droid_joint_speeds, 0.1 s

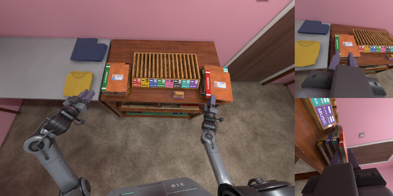R joints -28 12 10 99 22 12 -70, 424 -492 91, 91 -43 0, 0 0 100, 28. L joints -5 12 26 129 -67 -37 47, 496 273 255, 83 -34 -44, -37 -93 0, 28. Torso joints 462. Base. Camera 216 -8 789, 36 -5 -93, -14 -99 0

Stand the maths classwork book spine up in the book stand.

[0.02, 0.01, 0.00, -0.01, 0.00, -0.01, 0.00, 0.71, 0.01, 0.00, -0.01, -0.01, 0.01, -0.01, 0.00, 0.70, 0.000, 0.000, 0.000, 0.00]
